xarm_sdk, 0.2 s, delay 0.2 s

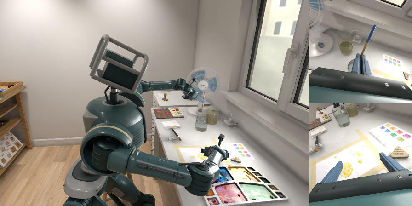R 527 163 41, 18 83 -53, 98 -22 -1, 110. L 512 513 222, 78 22 -59, 27 -96 0, 4. Base. Camera 222 -799 675, -3 94 -34, 100 4 2
right.set_servo_cartesian([527.1, 162.6, 41.2, -179.4, -58.0, 76.8])
right.set_gripper_position(850)
left.set_servo_cartesian([511.9, 513.1, 221.5, 179.8, -54.0, 16.0])
left.set_gripper_position(30)
base.move(0.0, 0.0, 0.0)

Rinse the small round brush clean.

right.set_servo_cartesian([527.2, 162.7, 41.3, -179.5, -58.0, 76.8])
left.set_servo_cartesian([510.7, 517.7, 151.0, 180.1, -54.1, 16.6])
left.set_gripper_position(0)
base.move(-0.1, 0.0, 0.0)
